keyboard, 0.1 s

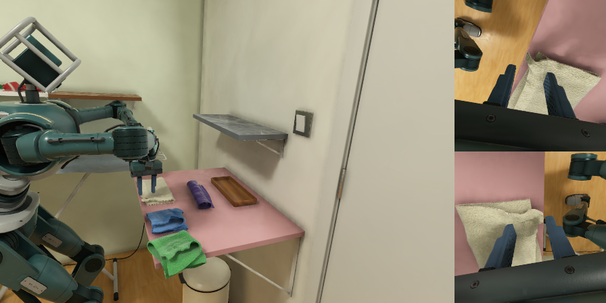R -294 435 955, -1 100 0, -82 -1 -57, 41. L -391 436 1139, 4 100 0, 84 -3 54, 39. Base. Camera 490, 2 26 97, 100 -7 0

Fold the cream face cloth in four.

R> d9 r3 w7 q4 z2 L> d1 r3 s3 q4 l1 z3
